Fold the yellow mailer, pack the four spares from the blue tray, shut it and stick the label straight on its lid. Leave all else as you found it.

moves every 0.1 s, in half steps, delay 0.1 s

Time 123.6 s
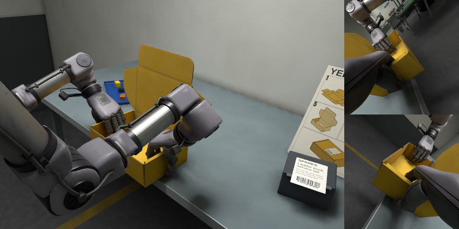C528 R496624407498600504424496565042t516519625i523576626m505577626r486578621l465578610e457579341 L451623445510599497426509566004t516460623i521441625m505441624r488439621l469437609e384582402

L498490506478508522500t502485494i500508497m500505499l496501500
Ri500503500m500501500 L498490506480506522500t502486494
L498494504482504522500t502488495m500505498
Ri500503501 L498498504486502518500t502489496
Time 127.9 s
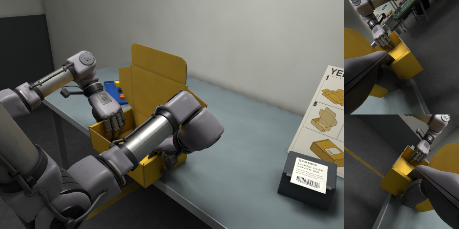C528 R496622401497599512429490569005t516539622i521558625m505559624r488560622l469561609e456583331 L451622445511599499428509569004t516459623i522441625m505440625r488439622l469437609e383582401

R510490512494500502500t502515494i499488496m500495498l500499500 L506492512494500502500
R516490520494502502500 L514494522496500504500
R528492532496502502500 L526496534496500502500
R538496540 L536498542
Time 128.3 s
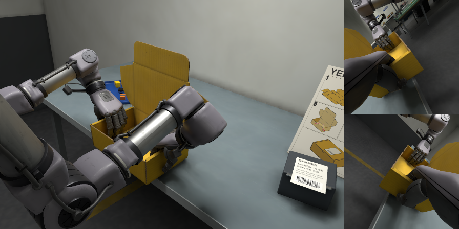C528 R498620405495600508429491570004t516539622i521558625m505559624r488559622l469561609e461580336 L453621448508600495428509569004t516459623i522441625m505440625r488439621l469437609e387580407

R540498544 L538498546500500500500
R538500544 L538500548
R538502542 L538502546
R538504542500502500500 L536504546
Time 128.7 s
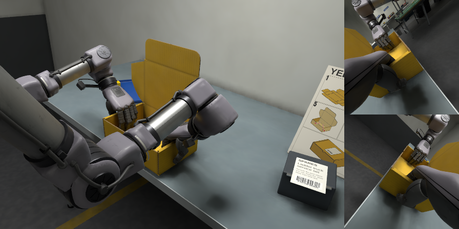C528 R506620414495600508429491570004t516539622i521558625m505559624r488559622l469561609e469574345 L461621457508599494428510569004t516459623i522441625m505440625r488439621l469437609e395573417

R532506534 L530506538
R522510524t502512496i499491497m500497499r500497499l500498500 L520510526t503487495i499509497m500506498r500501500
R510510510t501504499i500497499m500499500r500499500l500499500 L508510512t501496498i500503499m500502499
R502508502t500499500i500501500m500501500r500501500l500501500 L502508504t500501500i500499500m500499500r500499500
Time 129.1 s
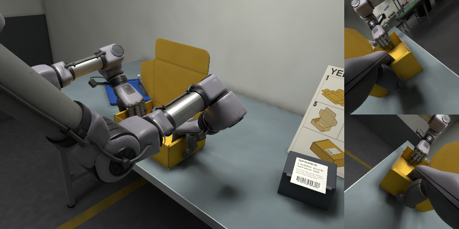C528 R512622421495600508429491570005t516539622i521558625m505559625r488559622l469561610e474569351 L467623464508599494428510569004t516460623i522440625m505440625r488439622l469437609e400568423

R500504498 Ll500499500
Rt500499500i500501500r500501500l500501500 Lt500501500i500499500m500499500r500499500l500498500
Rt500499500m500501500r500501500l500501500 Lr500499500
Rt500497500i500502500m500503500r500503500l499503500 Lt500503500i500498500m500497500r500497500l499497500
Rt500492501i501508500m500508500r499508499l498507500 Lt500509501i501493500m500493500r499494500l499493500
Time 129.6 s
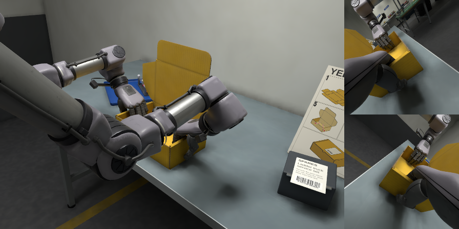C528 R512622421495600508429491570009t516537623i522560625m505561625r488561622l469562610e474569350 L467623464508599494428510569009t516462623i522438625m505438626r488437622l468436609e400568424

Rt500488501i501513499m500510500r499509499l498508500 Lt499513501i501489499m500491499r499491500l498490500
Rt499485501i501514499m500512500r499510500l498509500 Lt499515501i501488500m500490500r499489500l498489500
Ri501508500m500507500r499508500l498508500 L502500498t499512501i501492500m500493500
Rt500493501l499505500 Li500497500r500496500
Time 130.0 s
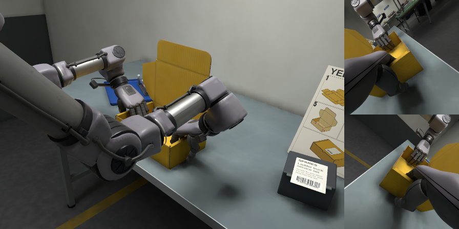C528 R512622420495600508429491570035t515523624i523574625m505573625r487572622l467572610e474569350 L467623464508599494428510569034t515476624i523426625m505427625r487427622l466424609e400568423

Rr500502500 Lt500504500l500500501
Ll500502500
hold
R500496500508502510500 L500494500492498492500l500501500
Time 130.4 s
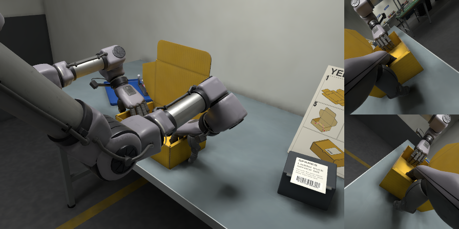C528 R512622420495600508429491570041t515518625i523575625m505575625r487575622l466576610e474569350 L467623464508599494428510569041t515481624i523425625m505425625r487424622l466424609e400568423

R500486500522504526500 L500480498476492478500
R500468498524504528500 L496462496474490476500
R498446496 L494442496
R500430492502500502500 L492428498498498498500
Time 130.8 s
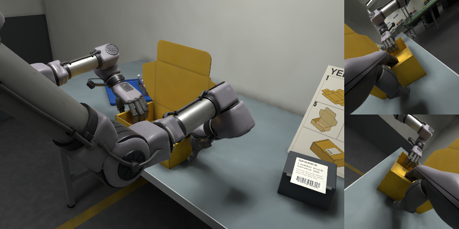C528 R512617421481596520434472570041t515518625i523575625m505575625r487575622l466576610e479570345 L467617463521596482427528563041t515481624i523425625m505425625r487424622l466424609e393570426

R502420486 L486420502500500502500
R514426474498506500500 L474426510500494502500
R528446462498518500500 L460446526500482502500
R540460456498526500500 L452460536500474502500
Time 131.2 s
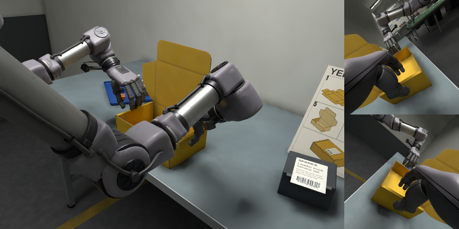C528 R514601417482596520436473572041t515518625i523575625m505575625r487575622l466576610e480572339 L463601465521596484425527560041t515481624i523425625m505425625r487424622l466424609e387572427

R542464454498528500500 L450464540500474502500
R542466456500528502500t500497500i500503501m500503501r500503500l499503500 L454472544500474502500t500504500i500496500m500496500r500496500l499496500
R536474464502528508500i500503501 L458490546500474500500t500508500i501493500m500493500r499493500l499493500
R540476464502534516500t500498500i500502500m500503500 L448502558500470500500t500510500i501490500m500490500r499490500l498490500
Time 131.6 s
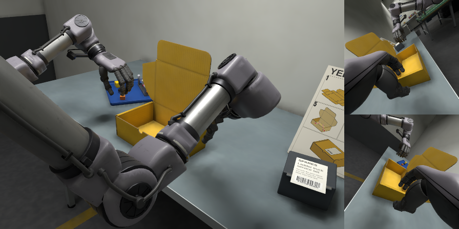C528 R523594407486596523453473584044t515517625i523577626m505576625r487577622l466577610e485573326 L453594474523597488414526544045t515483624i523423625m505423625r486422622l465422610e374573431

R548472460504546526500 L432508580500462500500t500511500i501489500m500489500r499489500l498491500
R552468460506554532500 L420510596500454500500t500511500i501489500m500489500r499489500l499493499
R544468466508554534500 L416510596500452500500t500509500i501492500m500492500r499492500l499495498
R534472480508552536500 L416508596502452500500l499496499
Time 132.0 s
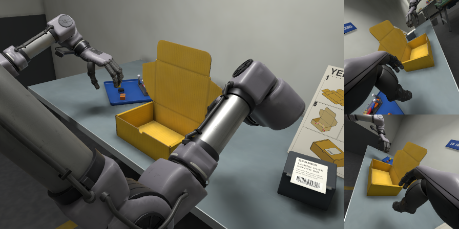C528 R532587399477592533490464593047t515516625i523578625m505578625r486578622l465579610e490571308 L438596491525597495405526517072t515496624i525409625m505409625r485409622l463411609e355570437

R524476494508550538500 L418508598502452500500
R520478506508550542500 L416510600502450500500
R518482514508544544500 L418510598500452500500
R522484522510540548500 L418510598500452500500
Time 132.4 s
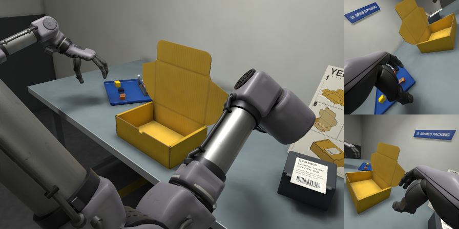C528 R537581399466581548535463586047t515516625i523578625m505578625r486578622l465579610e489571301 L421598513525597504405526482078t515500624i525407625m505407625r485406622l462408608e341564441

R524486528514536552500 L420508598502452500500
R524488532516534554500 L418508600502450500500
R522492534514530554500 L420510596502452500500
R522494538516530556500 L418510600502450502500
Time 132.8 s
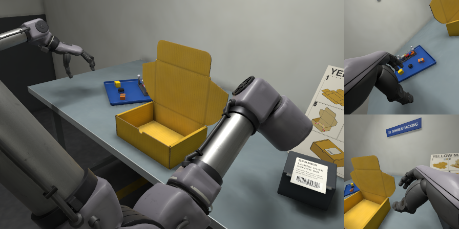C528 R542578406453559566567476570047t515516625i523578625m505578625r486578622l465579610e488573305 L403599534523597513417526450078t515500624i525407625m505407625r485406622l462407608e337559445

R520494542516528554500 L422508598502452502500
R514496538514524548500 L430508588502456502500
R510496532512518538500 L444508568502466502500
R506498520508512524500 L468506540500478502500
